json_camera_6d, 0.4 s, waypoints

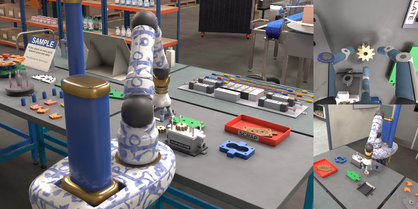R 19 84 1836, -1 93 36, 92 -14 37, 62, tips 0 -39 147, 34 19 146, -33 20 147. Base. Camera 784, 1 -93 -36
{"arm": {"position": [0.019, 0.084, 1.836], "rotation": [-0.392, -0.337, 0.856, 0.920, -0.136, 0.367], "gripper": 0.062, "thumb": [0.000, -0.039, 0.147], "index": [0.034, 0.019, 0.146], "middle": [-0.033, 0.020, 0.147]}, "base": [0.000, 0.000, 0.000]}

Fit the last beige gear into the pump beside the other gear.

{"arm": {"position": [0.018, 0.106, 1.845], "rotation": [-0.376, -0.340, 0.862, 0.927, -0.131, 0.352], "gripper": 0.062, "thumb": [0.000, -0.040, 0.147], "index": [0.034, 0.019, 0.147], "middle": [-0.033, 0.020, 0.147]}, "base": [0.000, 0.000, 0.000]}
